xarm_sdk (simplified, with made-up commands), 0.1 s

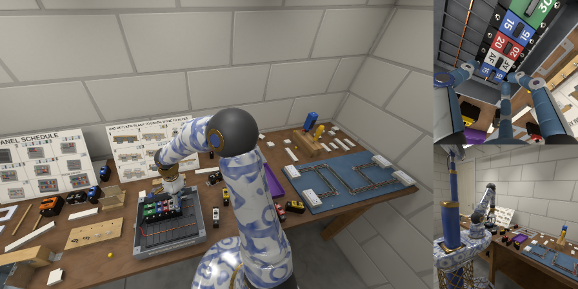R 445 203 963, 3 1 -100, 100 1 3, 40, tips 0 -60 147, 10 6 147, -10 6 147. Base. Camera 21 130 1624, 72 -18 -67, -25 -97 0
arm.set_servo_cartesian([445.1, 203.0, 962.6, 178.2, -0.6, 90.5])
arm.set_gripper_position(238)
arm.move_thumb(0.0, -60.0, 146.5)
arm.move_index(10.1, 6.1, 146.5)
arm.move_middle(-10.3, 6.1, 146.6)
base.move(0.0, 0.0, 0.0)

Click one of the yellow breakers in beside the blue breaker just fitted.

arm.set_servo_cartesian([444.5, 184.7, 977.3, 178.2, -0.6, 90.0])
arm.move_thumb(0.0, -60.4, 146.7)
arm.move_index(9.9, 6.1, 146.5)
arm.move_middle(-10.9, 6.3, 146.3)
